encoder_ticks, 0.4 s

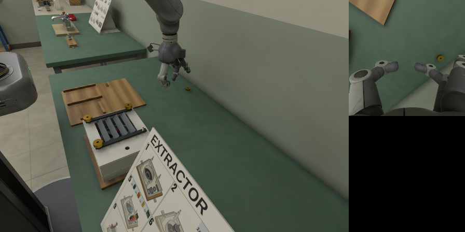R joints 4 39 -3 96 -15 49 -45, 646 -84 100, 4 -6 -100, 89 45 1, 37, tips 0 -32 158, 30 124 158, 0 29 160, -30 123 158. Torso joints 823. Base. Camera 195 -686 511, 49 61 -63, 80 -59 5
2099,2491,2014,3142,1882,2610,1534,37,0,-32,158,30,124,158,0,29,160,-30,123,158,823,0,0,2048

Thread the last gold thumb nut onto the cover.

2153,2615,2135,2932,1780,2677,1149,37,0,-32,158,30,125,157,0,29,160,-30,125,156,823,0,0,2048
